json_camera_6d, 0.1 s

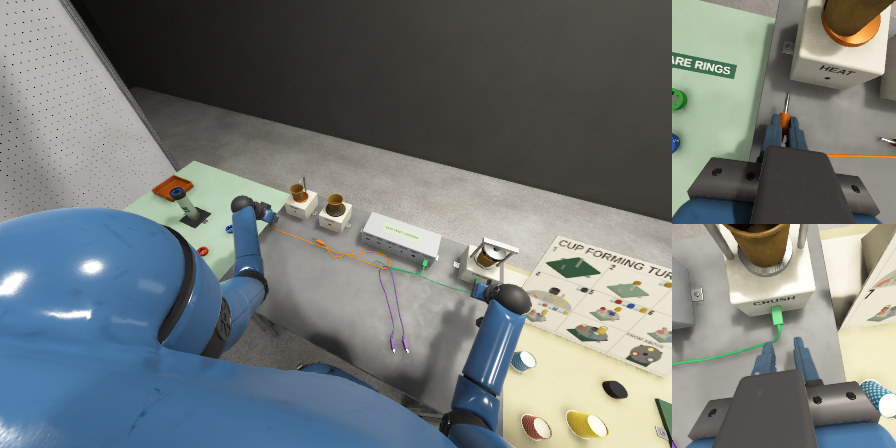R 495 238 765, 27 23 93, 90 28 -33, 29. L -277 -25 997, 22 17 96, 91 33 -27, 12. Base. Camera 815, 0 -63 -78
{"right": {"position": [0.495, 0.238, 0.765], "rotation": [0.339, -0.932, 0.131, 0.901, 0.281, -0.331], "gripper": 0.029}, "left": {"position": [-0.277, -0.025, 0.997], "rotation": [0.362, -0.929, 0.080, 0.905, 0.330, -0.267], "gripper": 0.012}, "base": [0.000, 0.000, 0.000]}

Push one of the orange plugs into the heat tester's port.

{"right": {"position": [0.495, 0.238, 0.765], "rotation": [0.339, -0.932, 0.131, 0.901, 0.281, -0.331], "gripper": 0.029}, "left": {"position": [-0.263, -0.023, 0.998], "rotation": [0.369, -0.926, 0.078, 0.902, 0.336, -0.272], "gripper": 0.000}, "base": [0.000, 0.000, 0.000]}
